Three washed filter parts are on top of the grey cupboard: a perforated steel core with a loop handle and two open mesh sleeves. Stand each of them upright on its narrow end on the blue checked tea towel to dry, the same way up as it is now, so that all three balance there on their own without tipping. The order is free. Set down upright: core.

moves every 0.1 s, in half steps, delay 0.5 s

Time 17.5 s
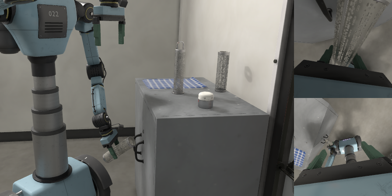C517 R466521496500600500441500419110e407478450 L463673574542591500472513405057e425567623

L498498500500500502500
L486494507496504509500
L471488515489510518500
L464482520485514525500
L462478519483516527500
L462472521483518527500
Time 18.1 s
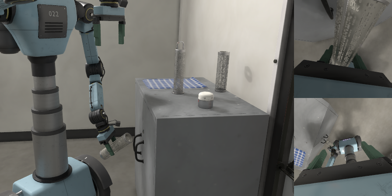C517 R466521496500600500441500419110e407478450 L460670574542591500472513405057e424567625

L461468523481518524500
L463462524481516524500
L465456526481516524500
L466450527480516522500
L468442529476518521500
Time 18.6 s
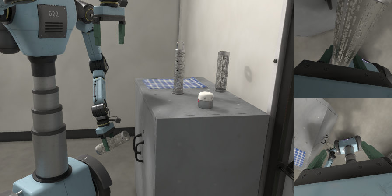C517 R466521496501600500441500419110e407478450 L453666578525596487462497408057e428561637

L472432530475518518500
L480422532475516516500
L483412535474516514500
L491404537473514510500
L499400535472512503500
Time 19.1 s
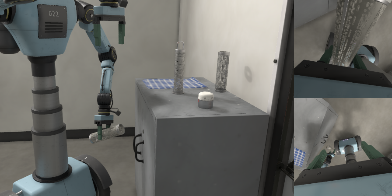C517 R466521496501600500441500419110e407478450 L442653585498594465450469419057e444544654

L506398533473508499500
L513398532474506496500
L521398530475504492500
L530400528478502488500
L537402526479500484500
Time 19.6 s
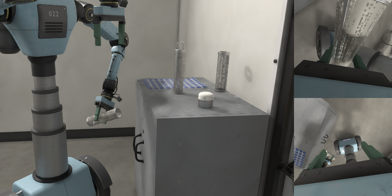C517 R466521496500600500441500419110e407478450 L438629594481582445444445438057e459519663

L543404525480498481500
L549406525481496479500
L556408524481494477500
L560412523482492475500
L566416525484492473500e512434468
